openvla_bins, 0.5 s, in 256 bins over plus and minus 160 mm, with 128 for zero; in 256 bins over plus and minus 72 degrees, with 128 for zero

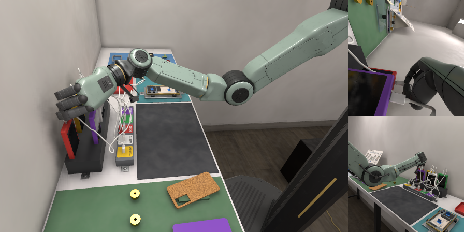R -301 -12 523, -93 37 3, 12 39 -91, 0, tips 21 49 128, 26 62 130, 8 54 76, -14 52 68. Base. Camera 532, 9 -79 -61

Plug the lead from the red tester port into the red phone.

128 129 129 128 128 128 0 128 128 128 128 128 128 128 128 128 128 128 128 128 128 128
